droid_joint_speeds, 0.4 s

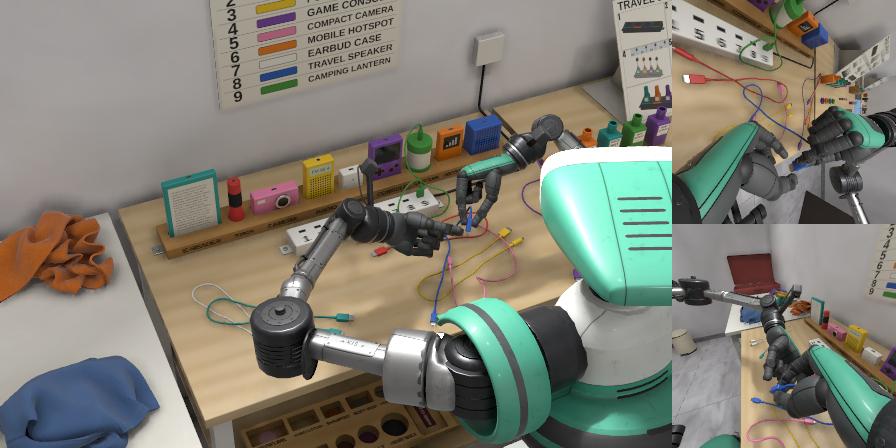R joints 56 30 -31 96 97 -83 3, 475 -30 170, -50 45 -74, 59 80 9, 0, tips 15 37 124, 16 56 126, 6 45 63, -10 42 56, -22 42 51. L joints 87 49 -88 95 142 -52 53, 473 1 153, -57 -82 -1, -56 38 74, 13, tips 15 -27 125, 15 -67 126, 6 -43 74, -10 -40 66, -21 -39 59. Torso joints 200. Base. Camera -589 734 1324, 67 -31 -67, -41 -91 1

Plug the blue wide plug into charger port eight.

[0.23, 0.02, -0.18, -0.01, -0.50, 0.12, 0.40, 1.00, 0.000, 0.000, 0.000, 0.000, 0.000, 0.000, 0.000, 0.000, 0.000, 0.000, 0.000, 0.000, 0.000, 0.000, 0.000, 0.04, 0.12, 0.03, -0.12, -0.13, -0.23, -0.12, 0.86, 0.000, 0.000, 0.000, 0.000, 0.000, 0.000, 0.000, 0.000, 0.000, 0.000, 0.000, 0.000, 0.000, 0.000, 0.000, 0.000, 0.000, 0.000, 0.000]
